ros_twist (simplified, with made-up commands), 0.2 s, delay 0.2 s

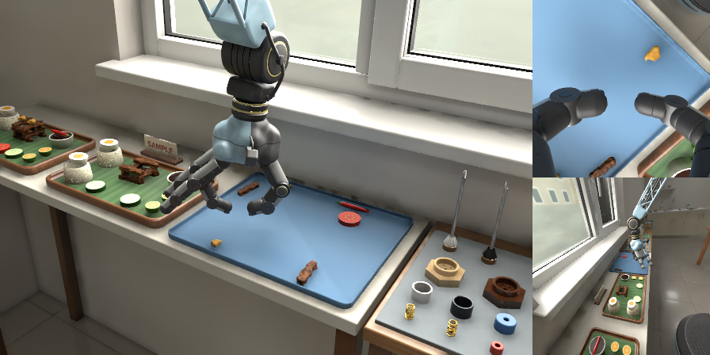R 646 -286 853, -10 6 -99, -49 87 10, 25, tips 0 -26 158, 30 125 157, 0 23 161, -30 124 157. Camera -68 -688 1336, 80 39 -45, 45 -89 2

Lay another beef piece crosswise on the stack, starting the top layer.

twist: {linear: {x: -0.071, y: -0.198, z: -0.013}, angular: {x: 0.02, y: -0.04, z: -0.71}}
gripper: {position: 0.025}
thumb: {thumb_x: 0.000, thumb_y: 0.000, thumb_z: 0.000}
index: {index_x: 0.000, index_y: 0.000, index_z: 0.000}
middle: {middle_x: 0.000, middle_y: 0.000, middle_z: 0.000}
ring: {ring_x: 0.000, ring_y: 0.000, ring_z: 0.000}
